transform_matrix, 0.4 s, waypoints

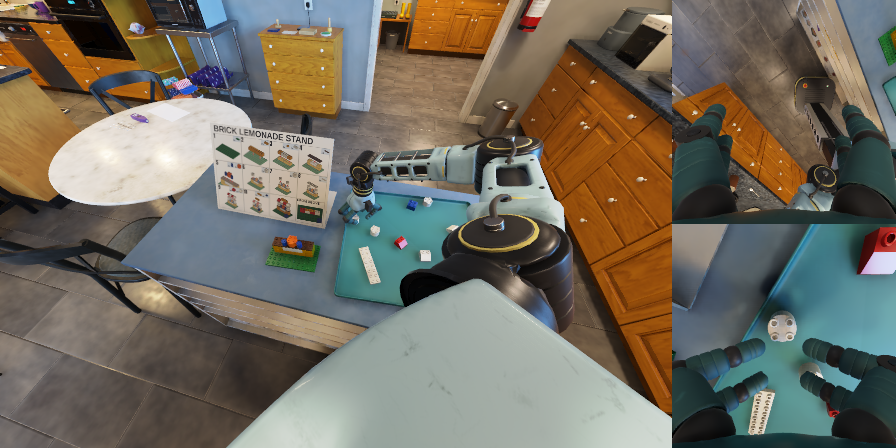R 422 -430 42, 0 1 -100, -27 -96 -1, 30, tips 19 -23 109, 19 23 109, -19 23 109, -19 -23 109. L 355 353 565, 0 0 -100, 0 -100 0, 112, tips 19 66 131, 19 -66 131, -19 -66 131, -19 66 131. Base. Head -41 52. Camera 109 -50 646, 46 -40 -79, -66 -75 0
right matrix: 0.964 -0.267 -0.001 0.422 -0.267 -0.964 0.006 -0.430 -0.002 -0.006 -1.000 0.042; gripper: 0.030; thumb: 0.019 -0.023 0.109; index: 0.019 0.023 0.109; middle: -0.019 0.023 0.109; ring: -0.019 -0.023 0.109
left matrix: 1.000 0.000 -0.002 0.355 0.000 -1.000 -0.001 0.353 -0.002 0.001 -1.000 0.565; gripper: 0.112; thumb: 0.019 0.066 0.131; index: 0.019 -0.066 0.131; middle: -0.019 -0.066 0.131; ring: -0.019 0.066 0.131
base: 0.000 0.000 0.000
head: -0.722 0.915

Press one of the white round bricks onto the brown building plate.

right matrix: 0.968 -0.250 -0.001 0.425 -0.250 -0.968 -0.006 -0.430 0.001 0.006 -1.000 0.031; gripper: 0.031; thumb: 0.019 -0.024 0.109; ring: -0.019 -0.022 0.109
left matrix: 1.000 0.000 -0.003 0.355 0.000 -1.000 -0.001 0.353 -0.003 0.001 -1.000 0.565
head: -0.719 0.915
